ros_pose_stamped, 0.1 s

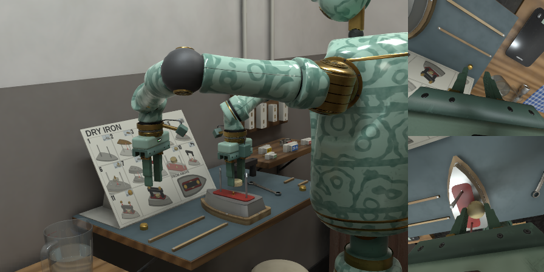R 385 22 91, -1 1 -100, -18 -98 -1, 37. L 496 282 152, 0 0 -100, -7 100 0, 36. Base. Camera -249 1285 525, 49 -84 -21, -87 -50 -3
right_pose: {position: {x: 0.3852, y: 0.0225, z: 0.0914}, orientation: {x: -0.996, y: 0.093, z: 0.004, w: 0.003}}
right_gripper: {position: 0.0369}
left_pose: {position: {x: 0.4961, y: 0.2824, z: 0.1519}, orientation: {x: 0.035, y: -0.999, z: 0.001, w: 0.002}}
left_gripper: {position: 0.0355}
base: {forward: 0.0000, left: 0.0000, turn_left: 0.000}

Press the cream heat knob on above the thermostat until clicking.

right_pose: {position: {x: 0.3853, y: 0.0219, z: 0.0914}, orientation: {x: -0.996, y: 0.092, z: 0.004, w: 0.004}}
right_gripper: {position: 0.0269}
left_pose: {position: {x: 0.4961, y: 0.2823, z: 0.1519}, orientation: {x: 0.035, y: -0.999, z: 0.001, w: 0.002}}
base: {forward: -0.0001, left: 0.0001, turn_left: 0.000}
